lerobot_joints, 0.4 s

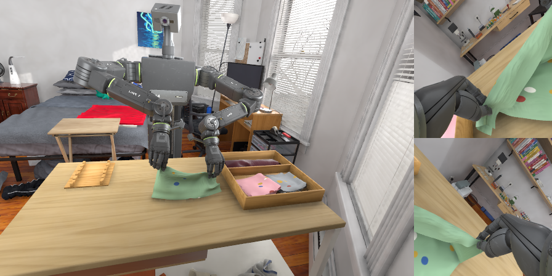R joints 95 22 -113 95 49 -68 86, 586 -61 130, 5 -12 -99, 100 0 5, 0, tips 13 38 103, 19 46 107, 2 42 104, -11 39 102, -23 40 92. L joints 75 39 -99 103 33 -68 88, 559 129 64, 4 -2 -100, -99 -12 -4, 0, tips 13 -30 105, 18 -42 106, 3 -42 106, -10 -39 103, -23 -40 92. Torso joints 732. Base. Camera 1226 -97 499, -89 26 -37, 25 96 8
{"right_j1.pos": 94.9, "right_j2.pos": 22.4, "right_j3.pos": -112.5, "right_j4.pos": 95.4, "right_j5.pos": 49.3, "right_j6.pos": -67.8, "right_j7.pos": 86.1, "right_grip.pos": 0, "right_thumb_x.pos": 12.5, "right_thumb_y.pos": 38.4, "right_thumb_z.pos": 102.7, "right_index_x.pos": 18.6, "right_index_y.pos": 46.0, "right_index_z.pos": 106.6, "right_middle_x.pos": 1.5, "right_middle_y.pos": 41.7, "right_middle_z.pos": 103.9, "right_ring_x.pos": -10.8, "right_ring_y.pos": 38.5, "right_ring_z.pos": 102.0, "right_little_x.pos": -22.6, "right_little_y.pos": 40.2, "right_little_z.pos": 91.6, "left_j1.pos": 74.6, "left_j2.pos": 38.9, "left_j3.pos": -98.5, "left_j4.pos": 103.2, "left_j5.pos": 32.6, "left_j6.pos": -67.5, "left_j7.pos": 88.1, "left_grip.pos": 0, "left_thumb_x.pos": 13.4, "left_thumb_y.pos": -30.1, "left_thumb_z.pos": 105.2, "left_index_x.pos": 18.0, "left_index_y.pos": -42.1, "left_index_z.pos": 105.5, "left_middle_x.pos": 2.5, "left_middle_y.pos": -41.6, "left_middle_z.pos": 106.1, "left_ring_x.pos": -10.4, "left_ring_y.pos": -39.1, "left_ring_z.pos": 102.8, "left_little_x.pos": -23.0, "left_little_y.pos": -39.6, "left_little_z.pos": 92.0, "t1.pos": 732.0, "forward.pos": 0.0, "left.pos": 0.0, "turn_left.pos": 0.0}

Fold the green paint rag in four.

{"right_j1.pos": 94.6, "right_j2.pos": 23.1, "right_j3.pos": -112.4, "right_j4.pos": 95.8, "right_j5.pos": 48.8, "right_j6.pos": -67.1, "right_j7.pos": 86.5, "right_grip.pos": 0, "right_thumb_x.pos": 18.4, "right_thumb_y.pos": 72.0, "right_thumb_z.pos": 79.0, "right_index_x.pos": 15.0, "right_index_y.pos": 19.0, "right_index_z.pos": 92.2, "right_middle_x.pos": 4.1, "right_middle_y.pos": 33.2, "right_middle_z.pos": 99.2, "right_ring_x.pos": -10.8, "right_ring_y.pos": 38.9, "right_ring_z.pos": 102.0, "right_little_x.pos": -22.7, "right_little_y.pos": 40.6, "right_little_z.pos": 91.6, "left_j1.pos": 75.0, "left_j2.pos": 39.4, "left_j3.pos": -98.1, "left_j4.pos": 103.4, "left_j5.pos": 33.4, "left_j6.pos": -67.1, "left_j7.pos": 87.3, "left_grip.pos": 0, "left_thumb_x.pos": 19.5, "left_thumb_y.pos": -72.6, "left_thumb_z.pos": 77.9, "left_index_x.pos": 14.9, "left_index_y.pos": -18.2, "left_index_z.pos": 92.0, "left_middle_x.pos": 5.0, "left_middle_y.pos": -27.6, "left_middle_z.pos": 98.0, "left_ring_x.pos": -10.3, "left_ring_y.pos": -38.5, "left_ring_z.pos": 102.6, "left_little_x.pos": -22.7, "left_little_y.pos": -39.3, "left_little_z.pos": 91.8, "t1.pos": 732.0, "forward.pos": 0.0, "left.pos": -0.2, "turn_left.pos": 0.0}
